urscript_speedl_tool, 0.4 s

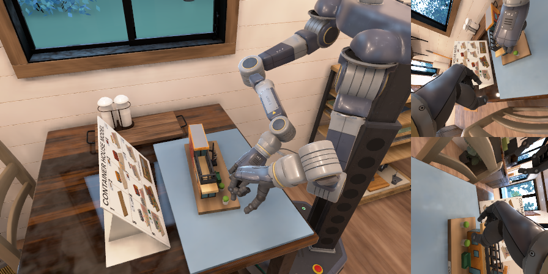R 111 671 623, -46 87 18, -48 -7 -88, 19, tips 15 23 124, 16 71 125, 6 43 74, -10 41 65, -21 40 59. L 95 543 442, -34 91 -22, 62 5 -78, 19, tips 15 -23 124, 16 -71 125, 7 -43 74, -10 -40 66, -22 -39 60. Base. Camera 787, 1 61 80, 100 -1 0

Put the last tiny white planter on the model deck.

speedl(in_tool([-0.096, -0.111, -0.077, -0.40, 0.45, 0.22]), a=5) # right
rq_move(205) # right
set_thumb([0.000, 0.000, 0.000]) # right
set_index([0.000, 0.000, 0.000]) # right
set_middle([0.000, 0.000, 0.000]) # right
set_ring([0.000, 0.000, 0.000]) # right
set_little([-0.001, -0.003, 0.002]) # right
speedl(in_tool([0.001, -0.001, 0.000, 0.00, 0.00, 0.00]), a=5) # left
rq_move(205) # left
set_thumb([0.000, 0.000, 0.000]) # left
set_index([0.000, 0.000, 0.000]) # left
set_middle([0.000, 0.000, 0.000]) # left
set_ring([0.000, 0.000, 0.000]) # left
set_little([0.000, 0.000, 0.000]) # left
set_base([0.000, 0.000, 0.000])
